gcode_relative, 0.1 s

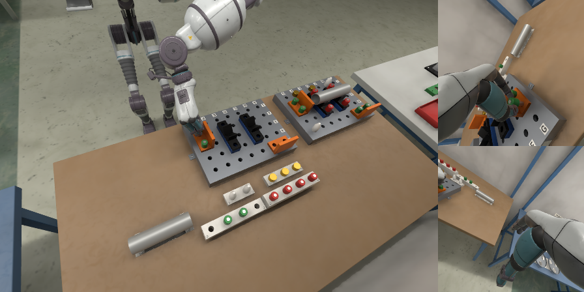R 542 -404 316, 0 0 -100, 100 0 0, 119, tips 21 -14 152, 30 130 154, 6 130 155. L 766 101 100, 14 37 -92, -96 26 -5, 9, tips 22 -36 153, 24 -75 154, 9 -56 78. Base. Camera 1169 -41 674, -45 27 -85, 38 92 9

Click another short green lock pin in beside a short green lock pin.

T2 G91 G1 X-0.2 Y0.1 Z-3.8 A0.0 B0.0 C0.0 S0.0
